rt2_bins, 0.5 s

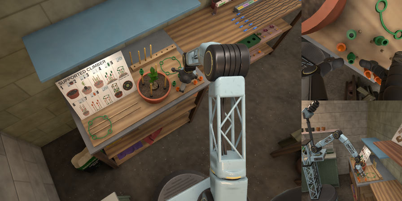R 722 -280 900, 0 0 -100, 66 -76 0, 40, tips 0 -33 158, 30 122 159, 0 30 160, -30 125 157. Base. Camera 209 182 2051, 40 -16 -90, -44 -90 -3

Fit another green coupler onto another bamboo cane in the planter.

0 128 128 114 128 128 128 189 128 128 128 128 128 128 128 128 128 128 128 128 128 128 128
